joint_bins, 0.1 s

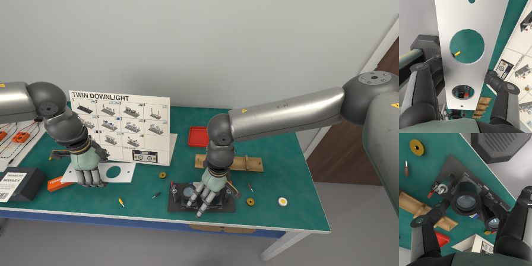R joints 90 18 -113 108 -68 -7 46, 432 -55 890, 0 0 -100, -68 73 0, 61, tips 0 -41 145, 23 101 130, 0 39 147, -23 103 129. L joints 110 58 -126 114 -69 2 -37, 459 329 963, -1 0 -100, 100 0 -1, 48, tips 0 37 144, 23 -29 146, 0 -29 146, -23 -29 146. Torso joints 805. Base. Head 0 48. Camera 135 2 1530, 67 0 -75, 0 -100 0

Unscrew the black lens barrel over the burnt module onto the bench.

128 128 128 128 128 129 129 106 128 129 128 128 128 128 128 127 128 128 128 128 128 128 128 128 128 128 128 66 128 128 128 128 128 128 128 128 128 128 128 128 128 128 128 128 128 128
